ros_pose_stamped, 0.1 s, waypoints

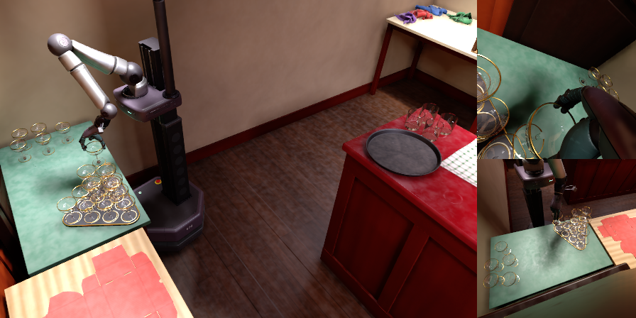R 360 35 244, 0 -1 -100, 74 -67 1, 81, tips 15 -1 125, 24 94 125, 6 95 125, -10 42 56, -22 42 51. Base. Camera 893 1605 1483, -53 -53 -66, -71 70 0
pose: {position: {x: 0.3605, y: 0.0351, z: 0.2443}, orientation: {x: 0.913, y: 0.408, z: -0.002, w: 0.005}}
gripper: {position: 0.0807}
thumb: {thumb_x: 0.0154, thumb_y: -0.0012, thumb_z: 0.1245}
index: {index_x: 0.0240, index_y: 0.0943, index_z: 0.1255}
middle: {middle_x: 0.0060, middle_y: 0.0946, middle_z: 0.1255}
ring: {ring_x: -0.0100, ring_y: 0.0422, ring_z: 0.0560}
little: {little_x: -0.0218, little_y: 0.0415, little_z: 0.0507}
base: {forward: 0.0000, left: 0.0000, turn_left: 0.000}

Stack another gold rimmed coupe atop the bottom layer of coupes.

pose: {position: {x: 0.3720, y: 0.0982, z: 0.2414}, orientation: {x: 0.905, y: 0.426, z: -0.004, w: 0.000}}
gripper: {position: 0.0666}
thumb: {thumb_x: 0.0156, thumb_y: 0.0107, thumb_z: 0.1259}
index: {index_x: 0.0237, index_y: 0.0874, index_z: 0.1263}
middle: {middle_x: 0.0059, middle_y: 0.0891, middle_z: 0.1255}
ring: {ring_x: -0.0105, ring_y: 0.0417, ring_z: 0.0566}
little: {little_x: -0.0214, little_y: 0.0415, little_z: 0.0506}
base: {forward: -0.0002, left: 0.0001, turn_left: 0.000}
